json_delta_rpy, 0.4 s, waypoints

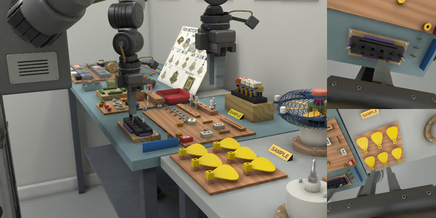R 450 -350 1074, 0 0 -100, 0 -100 0, 26. L 317 -30 931, 0 0 -100, 6 -100 0, 0. Base. Camera 69 -1175 1274, 28 92 -28, 95 -30 -3

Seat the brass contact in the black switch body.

{"right": {"position": {"x": -0.2, "y": 0.2, "z": -0.2}}, "left": {"position": {"x": 0.2, "y": -0.5, "z": -2.9}, "rotation": {"roll": 0.1, "pitch": 0.0, "yaw": 0.5}}}
